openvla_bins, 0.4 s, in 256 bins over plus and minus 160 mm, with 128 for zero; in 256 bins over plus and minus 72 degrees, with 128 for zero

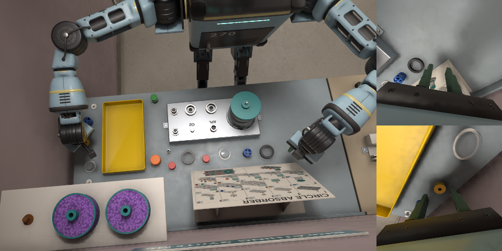R -423 58 1144, -18 15 97, -59 78 -23, 55. L 399 103 1051, 3 30 95, 70 68 -24, 31. Base. Camera 1133, -2 -31 -95

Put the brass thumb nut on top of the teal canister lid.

128 130 130 128 128 128 127 128 128 128 128 128 128 72 128 128 128
